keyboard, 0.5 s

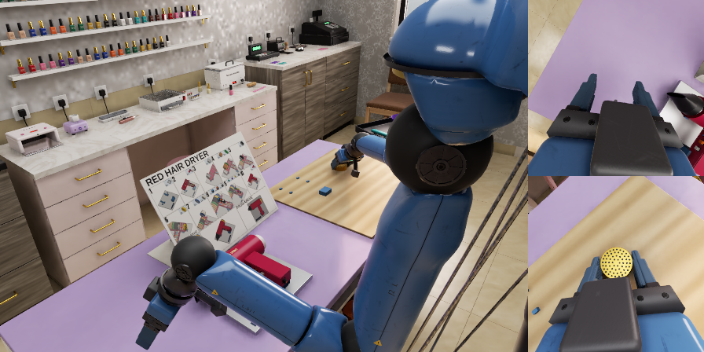R 290 702 1443, -20 71 68, 96 0 28, 55. L -241 610 548, -48 87 15, 29 0 96, 67. Base. Camera 730, -2 46 89, 100 4 0

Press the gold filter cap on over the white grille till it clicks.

R> a7 r26 s12 k2 e1 j1 x10
